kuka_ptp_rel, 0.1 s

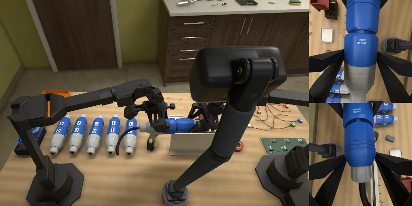R joints 71 -8 102 10 55 159, 170 -63 234, 3 52 -85, 100 -3 1, 52. L joints 74 4 85 5 70 161, 172 32 236, 3 -35 -93, -100 2 -4, 56. Camera -326 113 836, 72 -5 -70, -6 -100 2

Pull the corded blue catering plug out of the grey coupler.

R: PTP_REL {A1 -0.10, A2 -0.15, A3 0.23, A4 -0.03, A5 0.04, A6 -0.01}
R: GRIP(41.7)
L: PTP_REL {A1 -0.06, A2 -0.14, A3 0.25, A4 0.00, A5 0.04, A6 -0.03}
L: GRIP(46.2)
